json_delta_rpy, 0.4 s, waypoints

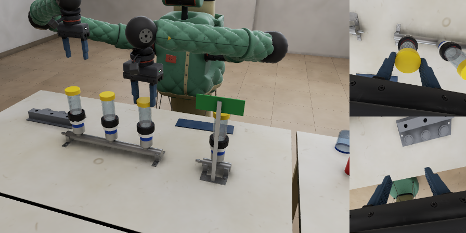R 705 -239 260, 0 0 -100, 1 -100 0, 68. L 901 133 210, 0 0 -100, -8 -100 0, 47. Base. Camera 1671 494 612, -83 -28 -48, -33 95 1

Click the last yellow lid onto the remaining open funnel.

{"right": {"position": {"x": -0.8, "y": 0.0, "z": 0.9}}, "left": {"position": {"x": -1.4, "y": 0.1, "z": 1.3}, "rotation": {"roll": 0.0, "pitch": -0.1, "yaw": 0.0}, "grip": 0.33}, "base": {"forward": 0.0, "left": -0.1, "turn_left": 0.0}}
